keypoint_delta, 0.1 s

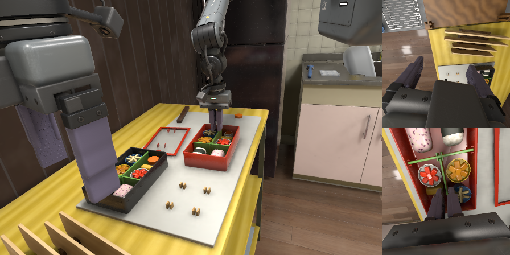R 58 345 750, 0 100 0, -94 0 35, 12. L -131 129 209, 0 100 0, -78 0 62, 94. Base. Camera 1279, -3 41 91, 100 8 0

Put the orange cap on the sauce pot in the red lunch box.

R506500514530500488470500511 L500500500
